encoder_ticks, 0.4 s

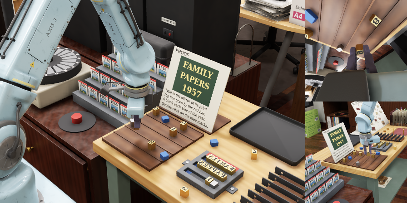R joints -14 41 -7 117 6 26 37, 510 69 63, 1 0 -100, -73 -68 -1, 16. Torso joints 504. Base. Camera -194 -706 769, 60 61 -53, 71 -70 -1
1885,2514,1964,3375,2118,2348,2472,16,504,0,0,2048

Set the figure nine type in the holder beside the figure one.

2083,2495,2081,3406,1910,2327,2080,10,504,0,0,2048
